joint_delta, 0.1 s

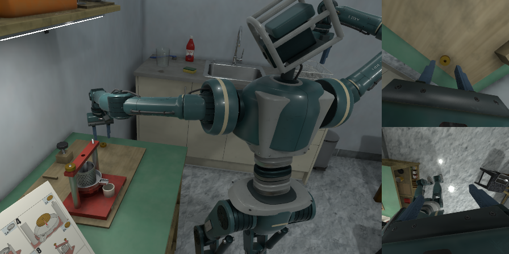R joints 7 134 28 108 -36 101 -147, 293 -297 1291, 0 0 -100, 0 -100 0, 110. L joints 70 67 -85 52 -88 76 -7, 456 603 871, -1 0 -100, -15 99 0, 48. Torso joints 425. Base. Camera -639 503 1533, 84 -26 -49, -25 -97 8

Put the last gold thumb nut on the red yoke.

L491491499490500488505500 B500500500
